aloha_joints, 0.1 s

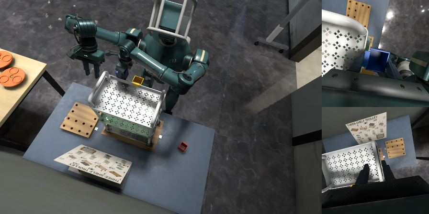R joints 138 53 -91 97 112 -109 -131, 408 -263 1295, 33 1 -94, -1 -100 -2, 36. L joints 117 -12 -75 87 -67 85 14, 260 -196 1165, -1 -26 -97, -100 0 1, 58. Torso joints 394. Base. Camera 763 111 1949, -42 -3 -91, -30 95 10
[2.036, -0.202, -1.316, 1.514, -1.169, 1.479, 0.239, 0.52, 2.417, 0.918, -1.580, 1.699, 1.949, -1.904, -2.283, 0.33, 0.394, 0.000, 0.000, 0.000]

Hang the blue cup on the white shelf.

[2.033, -0.198, -1.319, 1.515, -1.171, 1.479, 0.235, 0.44, 2.417, 0.917, -1.580, 1.698, 1.949, -1.904, -2.283, 0.33, 0.394, 0.000, 0.000, 0.000]
